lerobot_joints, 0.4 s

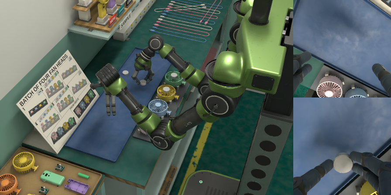R joints 4 12 113 30 -96 140, 550 -202 71, 1 0 -100, -69 -72 0, 27, tips 0 -23 145, 12 21 146, -12 23 147. L joints -7 28 109 35 -109 141, 581 104 166, 0 0 -100, 42 -91 -1, 103, tips 0 61 146, 12 -59 146, -12 -59 147. Torso joints 544. Base. Camera -18 1197 1348, 27 -68 -68, -93 -37 0
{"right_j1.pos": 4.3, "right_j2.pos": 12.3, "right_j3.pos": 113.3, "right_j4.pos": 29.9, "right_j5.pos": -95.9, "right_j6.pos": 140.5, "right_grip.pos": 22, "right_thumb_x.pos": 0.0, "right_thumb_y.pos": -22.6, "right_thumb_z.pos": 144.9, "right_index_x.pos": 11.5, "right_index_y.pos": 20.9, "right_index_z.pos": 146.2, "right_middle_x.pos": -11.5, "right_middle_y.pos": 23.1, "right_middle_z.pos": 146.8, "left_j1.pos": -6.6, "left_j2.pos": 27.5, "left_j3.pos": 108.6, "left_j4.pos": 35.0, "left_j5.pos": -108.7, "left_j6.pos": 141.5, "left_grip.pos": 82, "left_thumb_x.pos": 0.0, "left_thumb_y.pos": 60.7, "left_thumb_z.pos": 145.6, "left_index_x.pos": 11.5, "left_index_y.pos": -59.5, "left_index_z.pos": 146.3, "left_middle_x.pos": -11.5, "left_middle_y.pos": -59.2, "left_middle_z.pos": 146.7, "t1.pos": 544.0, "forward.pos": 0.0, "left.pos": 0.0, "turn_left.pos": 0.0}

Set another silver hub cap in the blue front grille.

{"right_j1.pos": -11.0, "right_j2.pos": 3.0, "right_j3.pos": 130.3, "right_j4.pos": 25.8, "right_j5.pos": -99.8, "right_j6.pos": 150.8, "right_grip.pos": 10, "right_thumb_x.pos": 0.0, "right_thumb_y.pos": -18.3, "right_thumb_z.pos": 143.7, "right_index_x.pos": 11.5, "right_index_y.pos": 17.1, "right_index_z.pos": 144.9, "right_middle_x.pos": -11.5, "right_middle_y.pos": 17.5, "right_middle_z.pos": 145.4, "left_j1.pos": -6.6, "left_j2.pos": 27.5, "left_j3.pos": 108.6, "left_j4.pos": 35.0, "left_j5.pos": -108.7, "left_j6.pos": 141.4, "left_grip.pos": 82, "left_thumb_x.pos": 0.0, "left_thumb_y.pos": 60.6, "left_thumb_z.pos": 145.6, "left_index_x.pos": 11.5, "left_index_y.pos": -59.2, "left_index_z.pos": 146.4, "left_middle_x.pos": -11.5, "left_middle_y.pos": -59.3, "left_middle_z.pos": 146.3, "t1.pos": 544.0, "forward.pos": -0.1, "left.pos": -0.1, "turn_left.pos": 0.0}
